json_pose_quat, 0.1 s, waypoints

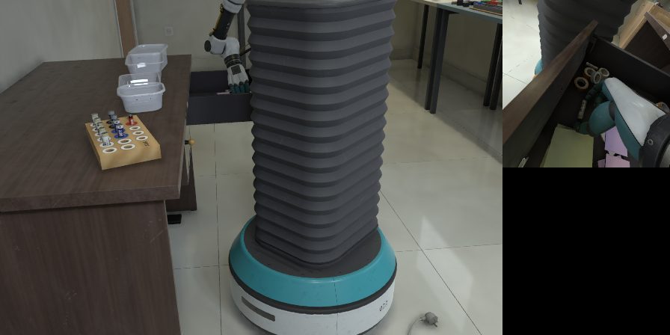R -185 -447 596, -19 17 -97, 67 74 0, 34, tips 16 13 124, 15 80 125, 7 44 74, -10 40 66, -22 39 60. Base. Camera 1106 797 1141, -65 -63 -42, -68 73 -3
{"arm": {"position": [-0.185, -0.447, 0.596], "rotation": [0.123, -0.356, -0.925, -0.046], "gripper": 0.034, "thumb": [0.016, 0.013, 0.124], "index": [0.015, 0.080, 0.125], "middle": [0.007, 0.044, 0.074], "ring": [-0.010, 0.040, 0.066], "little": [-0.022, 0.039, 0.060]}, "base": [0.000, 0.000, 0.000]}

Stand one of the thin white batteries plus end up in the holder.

{"arm": {"position": [-0.185, -0.446, 0.594], "rotation": [0.123, -0.354, -0.926, -0.049], "gripper": 0.017, "thumb": [0.015, 0.019, 0.125], "index": [0.015, 0.074, 0.125], "little": [-0.021, 0.040, 0.059]}}
